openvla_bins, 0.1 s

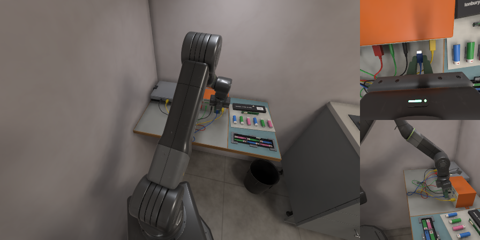R 232 -56 968, 6 53 84, 97 17 -17, 15. Camera 1516, 0 -70 -72

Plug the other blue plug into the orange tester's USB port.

129 127 130 128 128 128 0
